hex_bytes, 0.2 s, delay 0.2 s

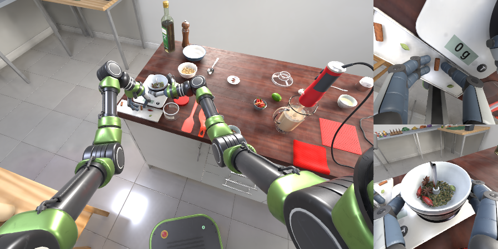R -147 637 667, -71 35 61, 65 0 76, 99, tips 0 -57 145, 12 59 147, -12 58 146. L -235 674 560, 0 100 0, 98 0 22, 19, tips 0 19 145, 12 -18 147, -12 -18 146. Base. Head -9 56. Camera 696, 0 83 55, 100 0 0

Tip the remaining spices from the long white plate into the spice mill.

8008008008008008005518008008008008008008008008007FC80D80D800800800D5180081880C800800800800800800800800800800800
